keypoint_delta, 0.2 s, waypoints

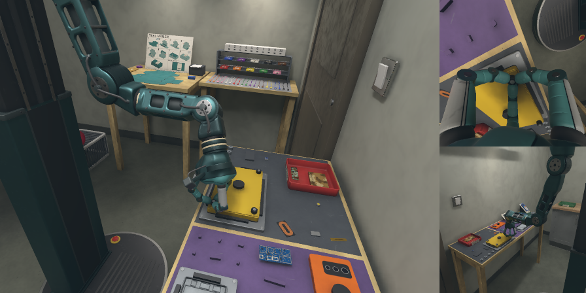R 10 435 482, 0 100 0, -38 0 93, 11, tips 0 -14 135, 12 7 135, -12 7 136. Base. Camera 1305, 3 48 88, 100 -6 0

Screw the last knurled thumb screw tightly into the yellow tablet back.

R499500500480500511524500488t500506496i492495494m509495493 B500500500
